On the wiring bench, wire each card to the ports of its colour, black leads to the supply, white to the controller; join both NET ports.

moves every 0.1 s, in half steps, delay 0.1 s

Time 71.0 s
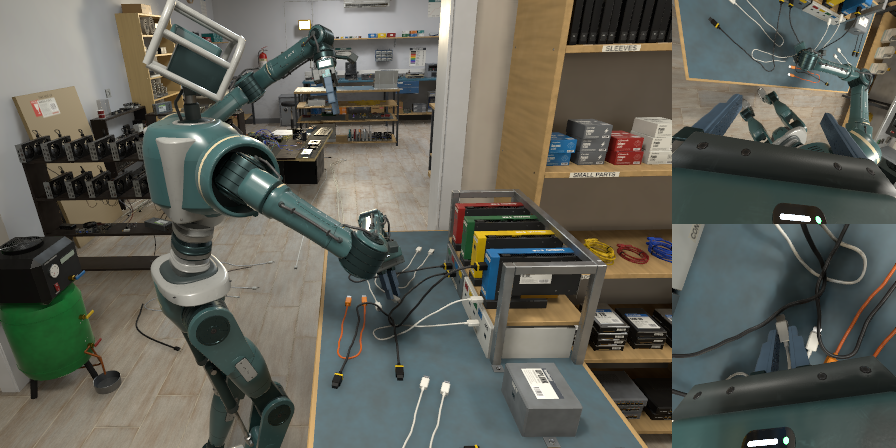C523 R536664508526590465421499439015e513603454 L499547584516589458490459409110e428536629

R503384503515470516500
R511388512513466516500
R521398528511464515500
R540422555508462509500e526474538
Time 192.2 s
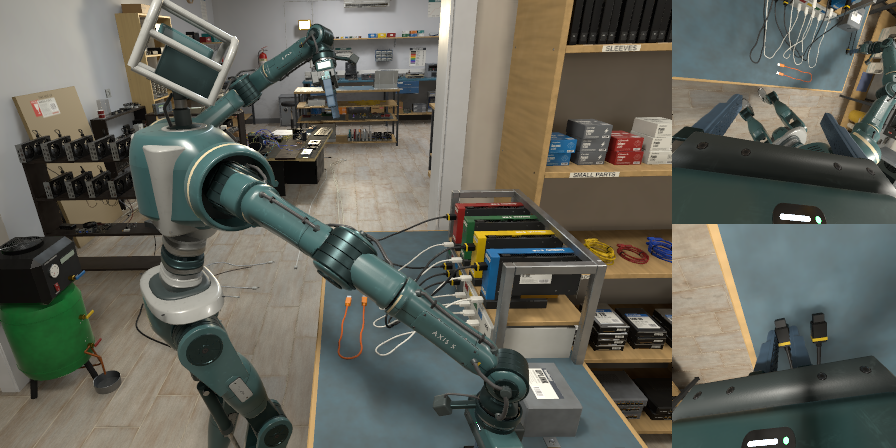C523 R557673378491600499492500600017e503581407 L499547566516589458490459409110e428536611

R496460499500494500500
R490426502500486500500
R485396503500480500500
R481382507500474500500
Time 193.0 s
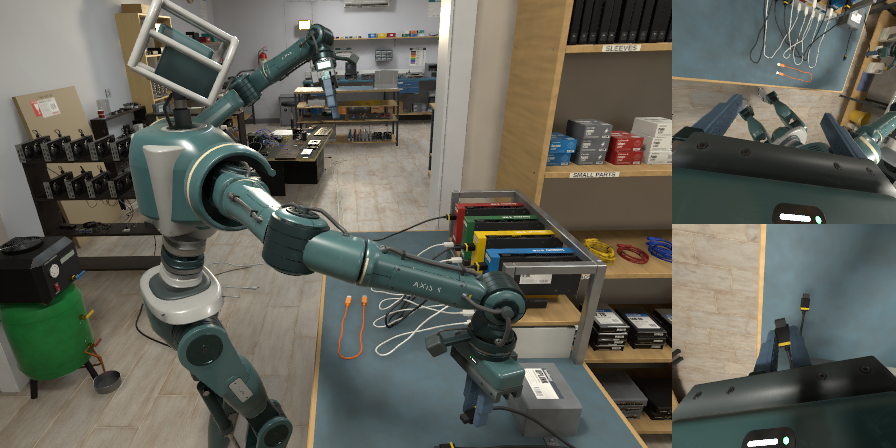C523 R551638381492600496462501592017e483566392 L499547566516590458490459409110e428536611

R472412536499446502500
R472420542499446502500
R471428549500444503500
R472440555502444501500
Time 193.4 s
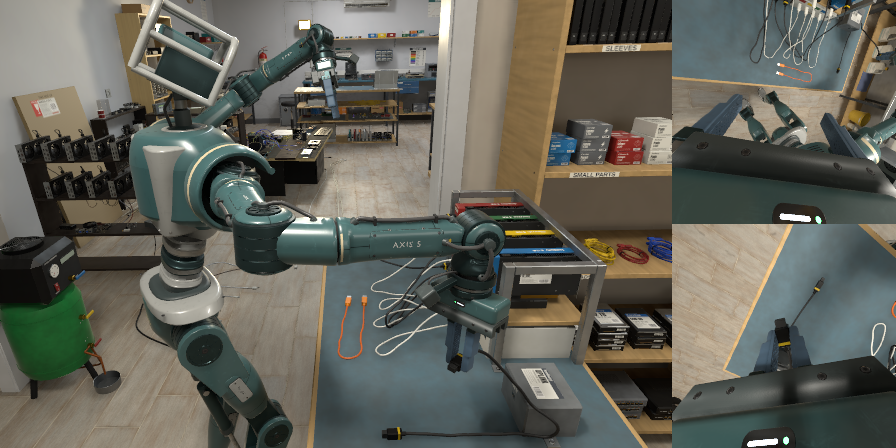C523 R545619389494599492428501570017e474563388 L499547566516589458490459409110e428536610

R475452557504442498500
R477466561506442500500
R477474564507442501500e490504497
R478480566508440499500e494508498
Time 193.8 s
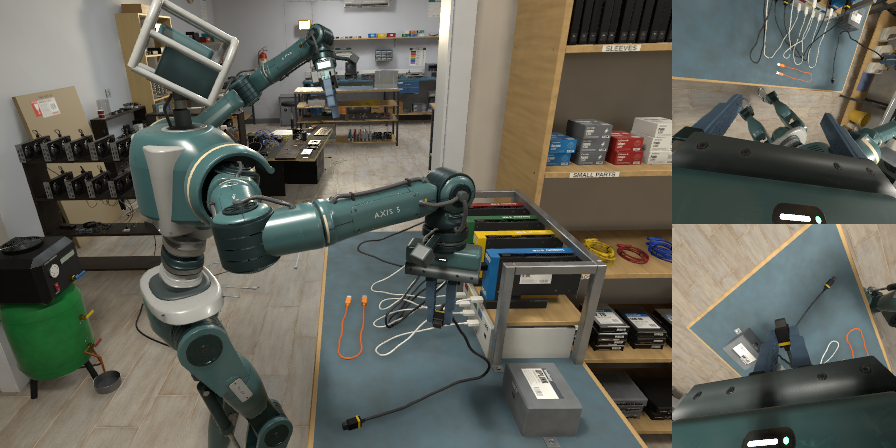C523 R539607402498600492405501531017e469562387 L499547566516590458490459409110e428536610

R480484567507442501500e498508499
R482488571504442501500e509504502
R486490578504442501500e517504504
R491494582504444501500e526508506
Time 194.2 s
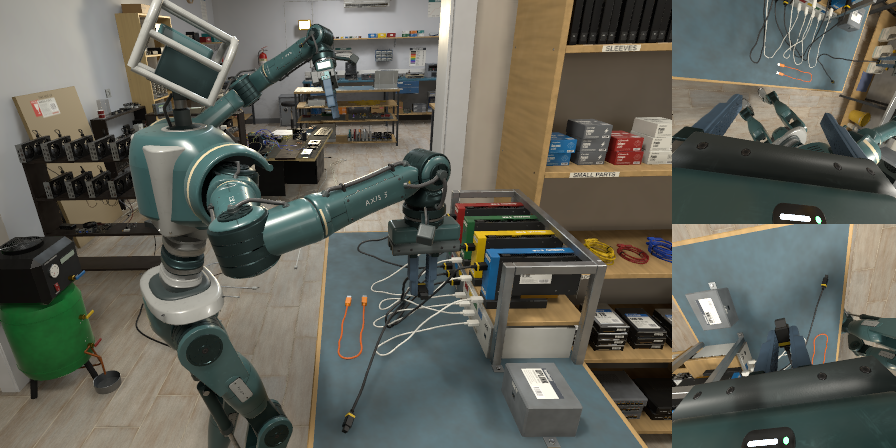C523 R535604415500600496400500492017e468563386 L499547566516590458490459409110e428536611

R494498587503444500500
R497502590502444501500
R502506591499444502500
R503508592500444500500
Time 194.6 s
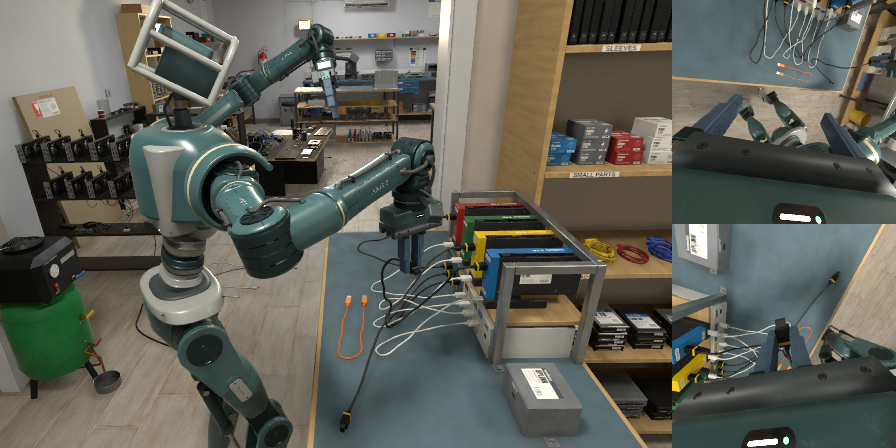C523 R533603436501600498417500445017e477565389 L499547566516590458490459409110e428536610

R505508593500446500500
R508508596500446500500
R515510600501448498500
R524512604500458497500
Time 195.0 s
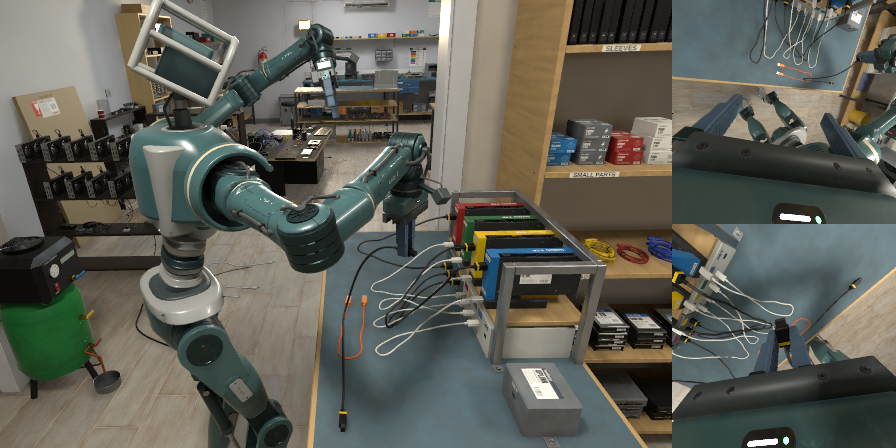C523 R534605457502600498447499415017e492567397 L499547566516590458490460409110e428536610

R533516612500468497500e585518580
R542518614498474496500e580514591
R547516611500478494500e569512595
R550518611500480494500e559510597
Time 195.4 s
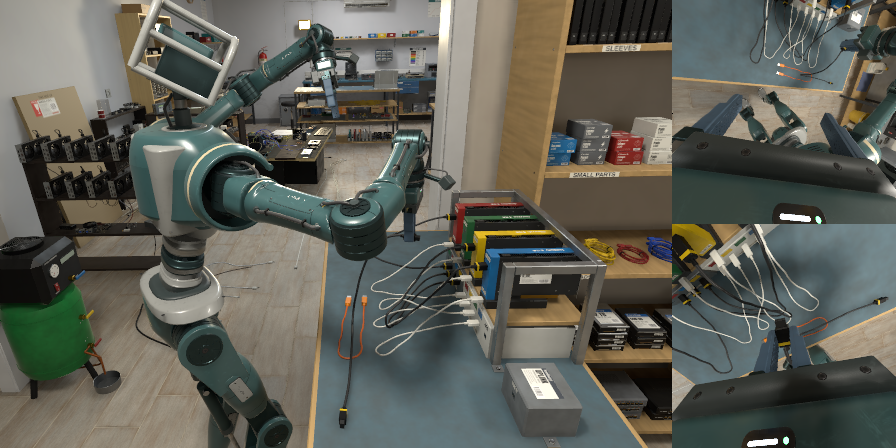C523 R541608481504600498473499404017e510571415 L499547566516590458490460409110e428536611

R553518611500480494500e549514602
R560522606500480494500e540512602
R567530597501482496500e529510598
R581536584501486496500e521508596
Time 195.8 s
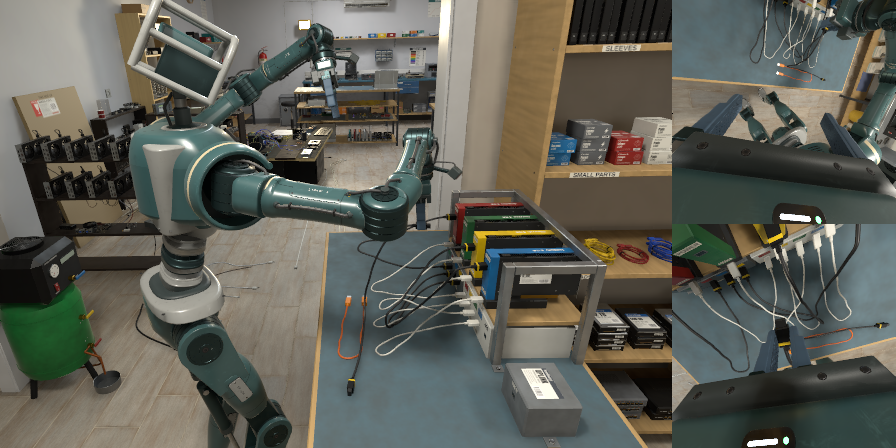C523 R553613506507600498489499401017e522574438 L499547566516590458490460409110e428536611

R585542570501490496500
R572536545
R552526526501498498500
R528514511
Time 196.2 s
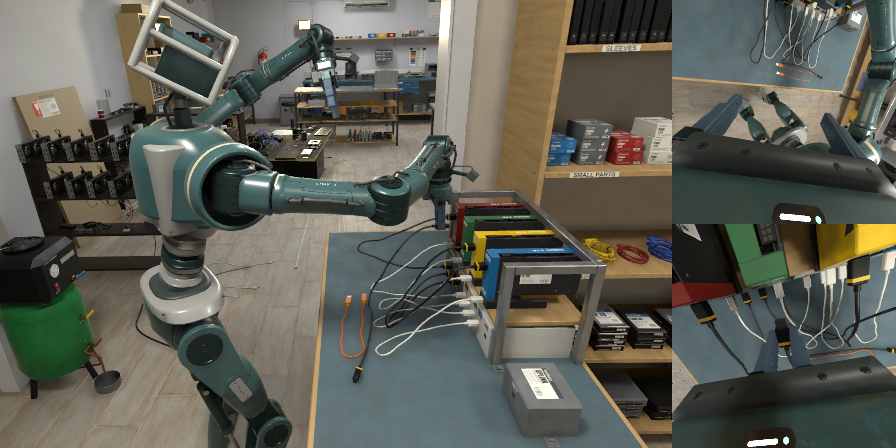C523 R569621522509600499497499400017e525575459 L499547566516590458490459409110e428536611

R514506502
R507502498
hold
hold
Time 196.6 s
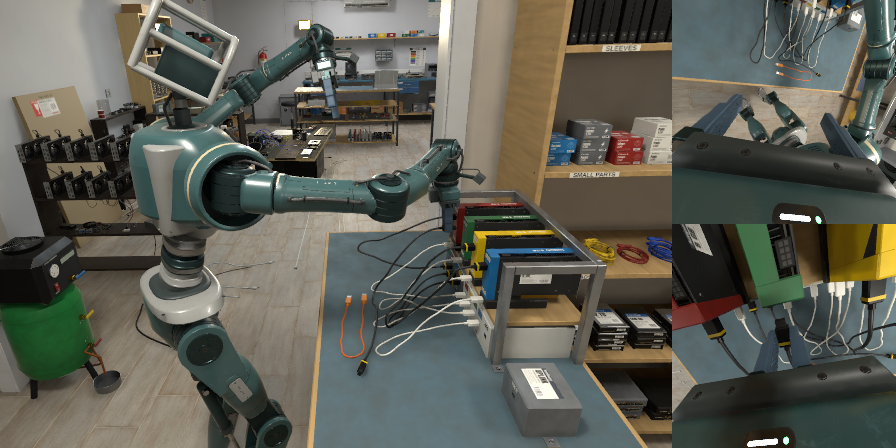C523 R573623523509600500498500400017e525576462 L499547566516590458490460409110e428536611

hold
R500500500
hold
hold
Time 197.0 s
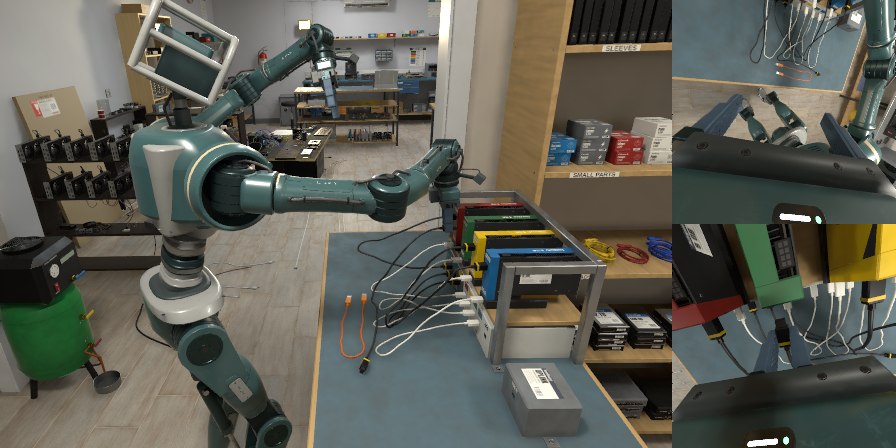C523 R573623523509600500497500400017e525576462 L499547566516589458490459409110e428536611

hold
hold
R501500498
R505502497500498500500
R508502494
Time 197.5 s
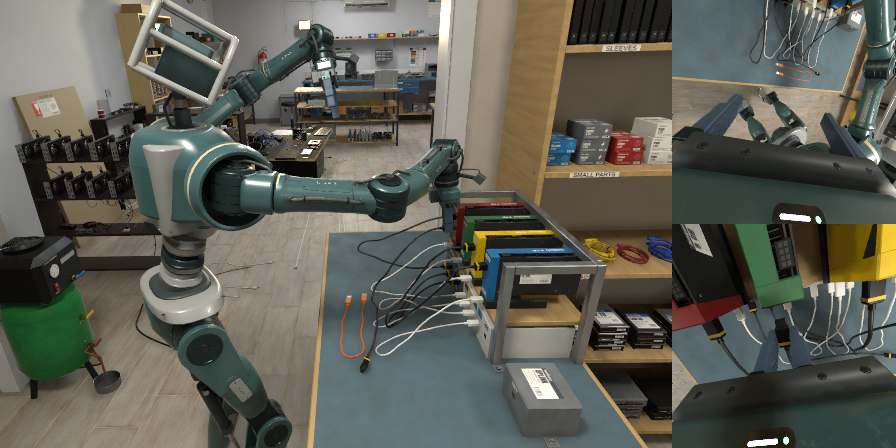C523 R573623523509600500497500400017e525576462 L499547566516589458490459409110e428536611

R508502494
R508500494
R508502494500498500500
R508502494
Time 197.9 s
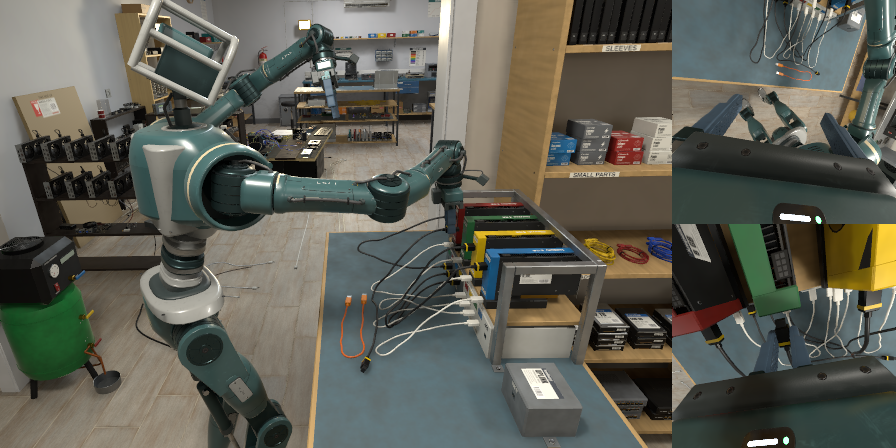C523 R575623522509600500498500400017e525576462 L499547566516589458490459409110e428536611

R508502494
R508500496
R508500499
R510500501
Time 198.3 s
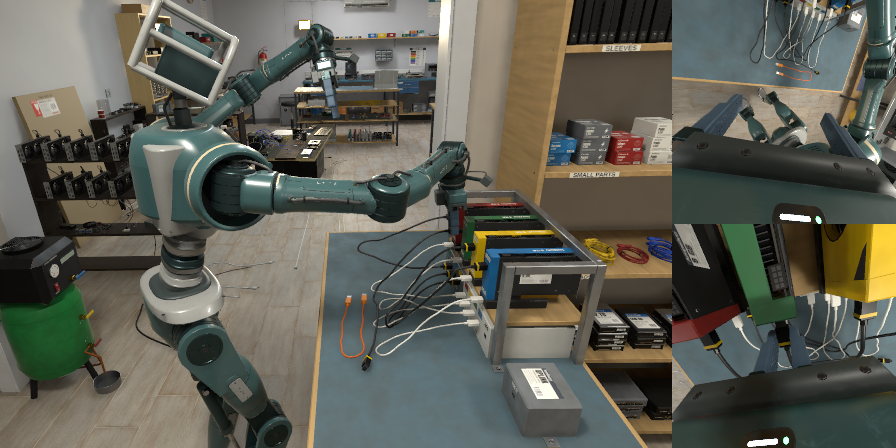C523 R577624521509600500499500400017e525576462 L499547566516589458490459409110e428536611

R510500501
R511500499
R511498499498500499500
R514498499
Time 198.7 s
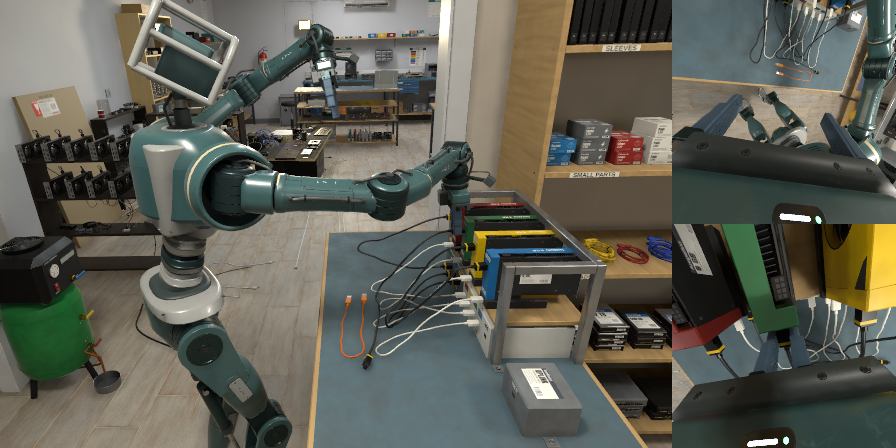C523 R579624521509600500499500400017e525576464 L499547566516589458490459409110e428536611

R517498499
R518498500
R521498500
R518498500
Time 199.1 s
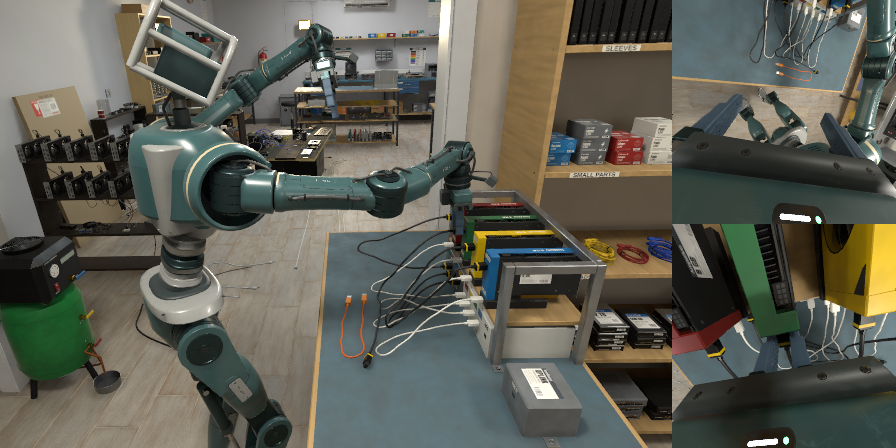C523 R580624521508600499499499400017e525575467 L498547566516589458490460409110e428536611

R516498500
hold
hold
R507498501
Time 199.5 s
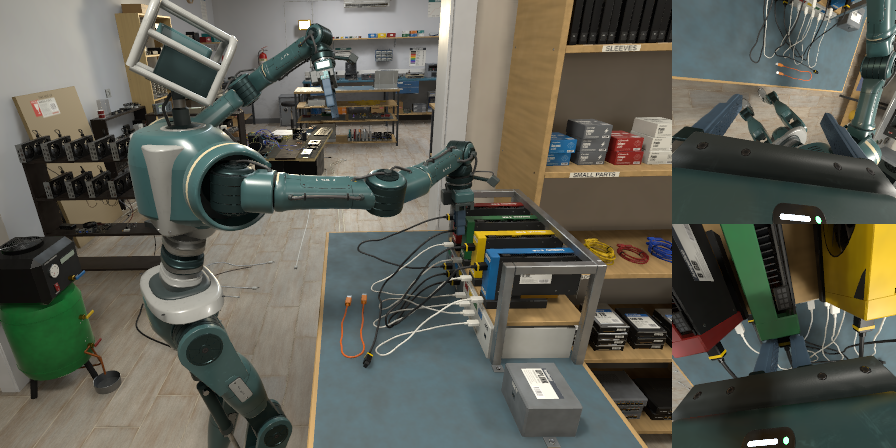C523 R581624521508600499499499400017e525575468 L498547566516589458490460409110e428536611

R500498500
R498498499
hold
hold
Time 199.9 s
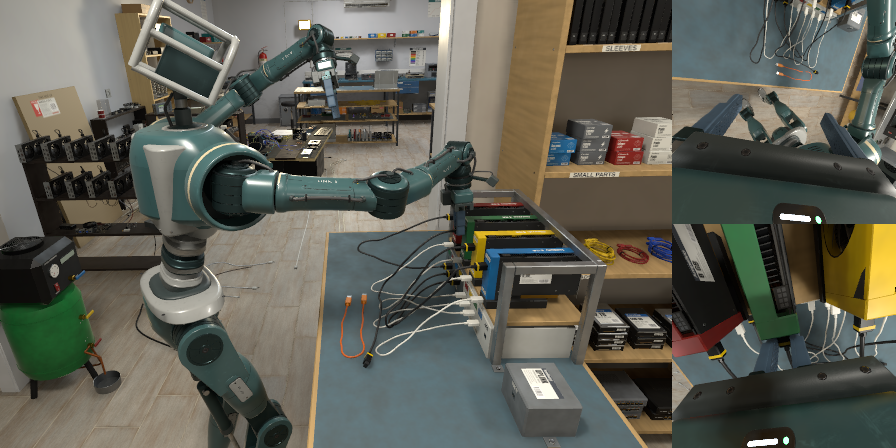C523 R581624521509600499499499400017e525575466 L499547566516589458490459409110e428536611

hold
R499498502500500500510
hold
hold
hold
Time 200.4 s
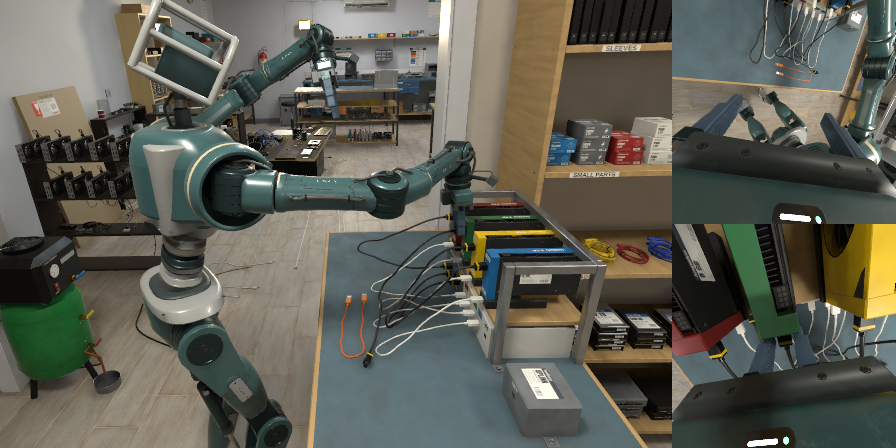C523 R581624521509600499499500400027e525575466 L499547566516589458490459409110e428536611

hold
hold
R496488499
R487476494500502500500
R464462475499512502500
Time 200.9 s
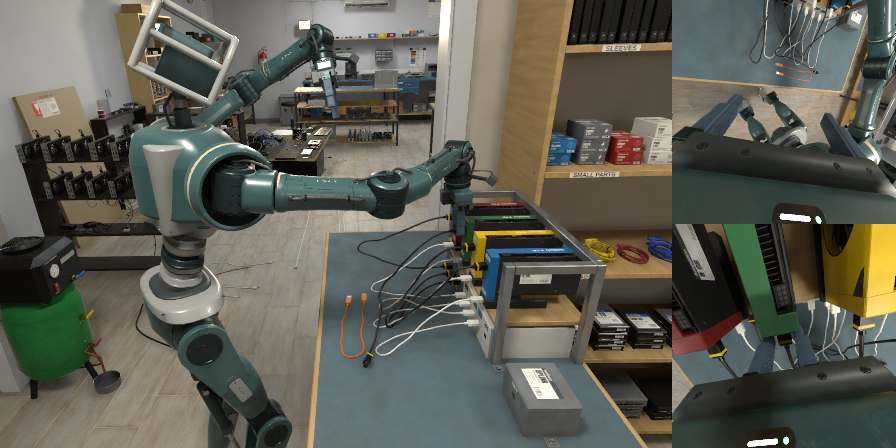C523 R580623521509600499499499400027e525575465 L499547566516589458490459409110e428536611

R439456451499524502495e499486421
R428474431497534503500
R427500419496540505500
R430514419495546506500
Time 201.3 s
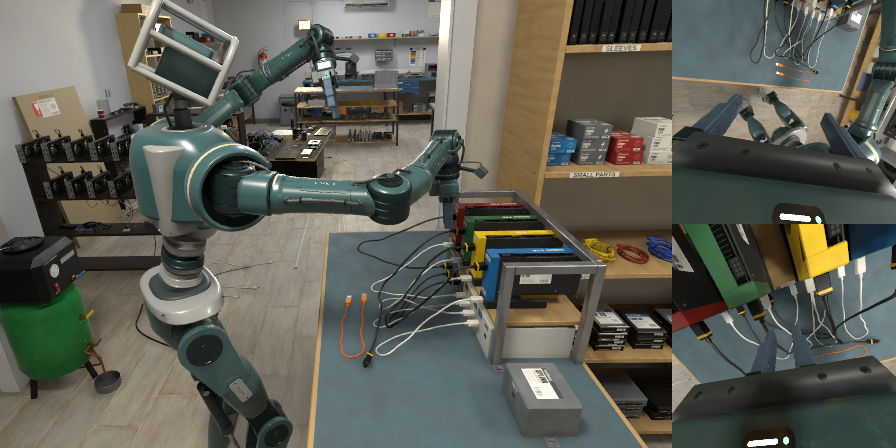C523 R569615511509600497483498401022e525573450 L498547566516589458490459409110e428536611

R431516420495548506500
R433518422495550506500
R436518424496550507500
R436518424498550509500e466492429
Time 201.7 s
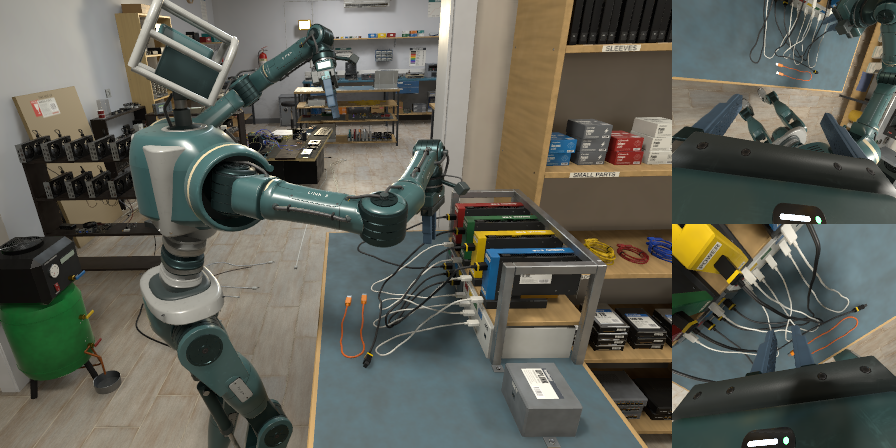C523 R554618493503600491450494414022e519576432 L499547566516589458490459409110e428536611

R436516424498552509500
R436516427498552509500
R436518430498552509500
R438522431499552507500
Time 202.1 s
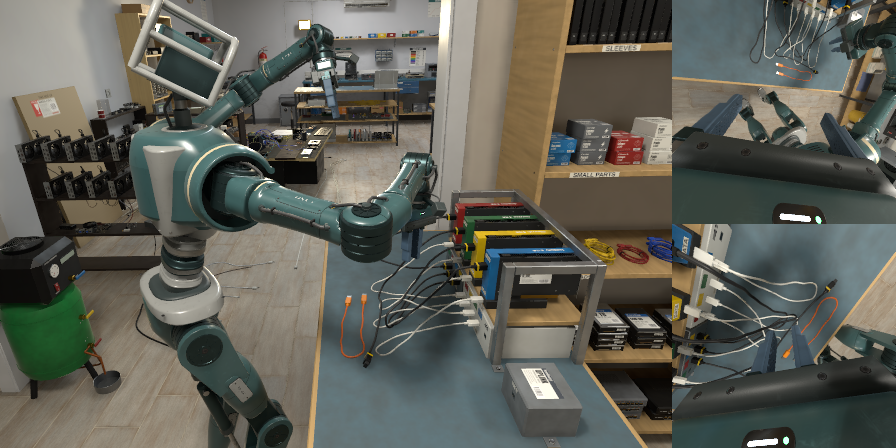C523 R539622477494599490421489439022e510574415 L499547566516589458490459409110e428536610

R438530431499550507500
R444546436501548508500
R452562446502548507500
R461578459502548507500
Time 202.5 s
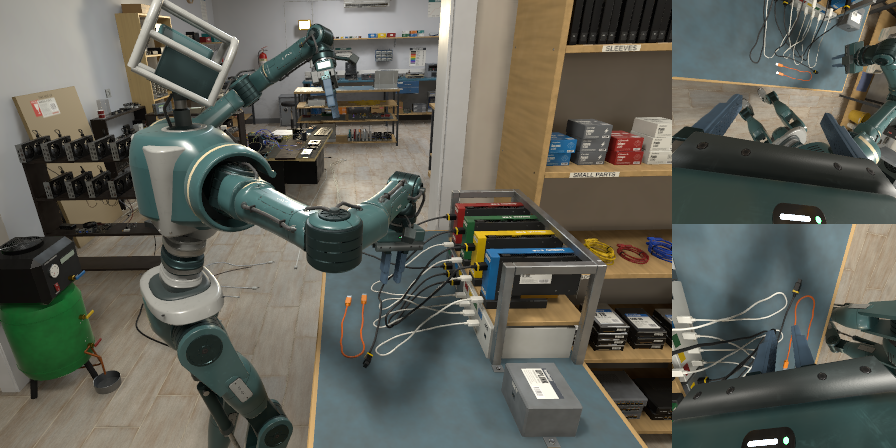C523 R526629462485599493405484474022e497570401 L498547566516589458490459409110e428536610

R471590470502546507500
R478600476503544505500
R483600480503538505500
R486584486502526504500
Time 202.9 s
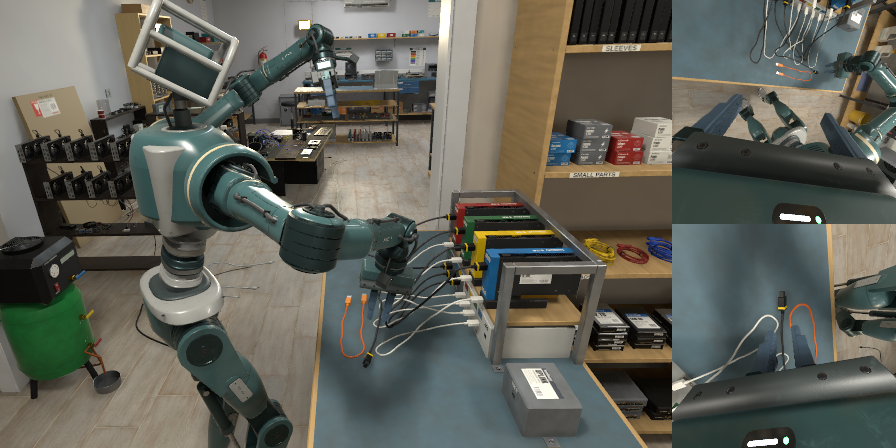C523 R518648455480598501403480509022e490568396 L499547566516589458490459409110e428536610

R489562491502516501500
R495536493
R498514499
R500504500
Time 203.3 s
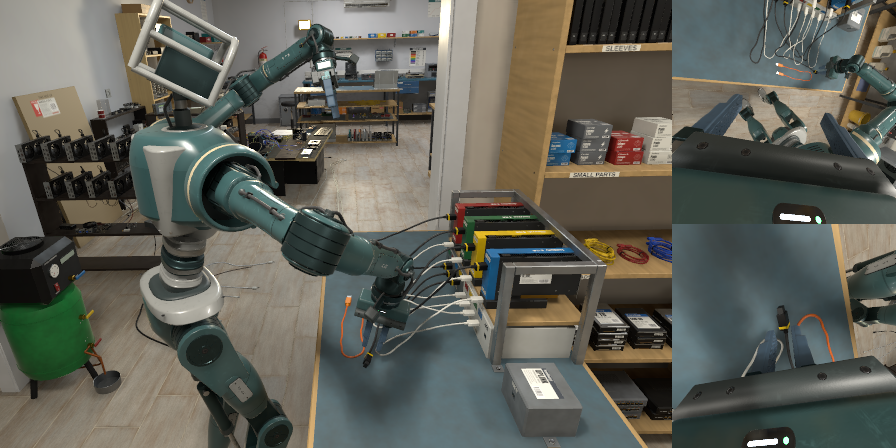C523 R516663452478597505405477523022e492569397 L499547566516589458490459409110e428536610

hold
hold
hold
hold
R494520498502504510500
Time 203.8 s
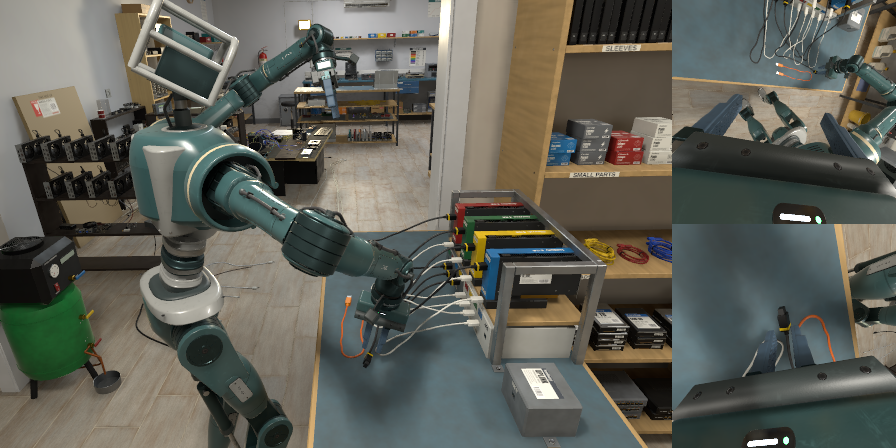C523 R516663452478597505405477522022e492569397 L499547566516589458490459409110e428536610

R488538495504508520500
R488536495503504515500
R493524499
R494512500
